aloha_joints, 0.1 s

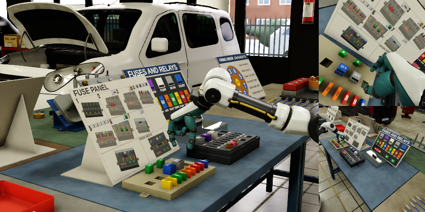R joints 40 11 71 -7 -76 24, 626 -364 93, 0 0 -100, 88 -48 0, 23, tips 15 20 124, 15 73 125, 6 43 74, -10 40 66, -22 39 59. Torso joints 398. Base. Camera 590 918 457, 8 -98 -19, -100 -8 1
[0.693, 0.184, 1.241, -0.117, -1.335, 0.421, 0.24, 0.015, 0.020, 0.124, 0.015, 0.073, 0.125, 0.006, 0.043, 0.074, -0.010, 0.040, 0.066, -0.022, 0.039, 0.059, 0.398, 0.000, 0.000, 0.000]

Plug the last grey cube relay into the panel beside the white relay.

[0.688, 0.130, 1.161, -0.176, -1.254, 0.455, 0.24, 0.015, 0.020, 0.124, 0.015, 0.073, 0.125, 0.006, 0.043, 0.074, -0.010, 0.040, 0.066, -0.022, 0.039, 0.059, 0.398, 0.000, 0.000, 0.000]
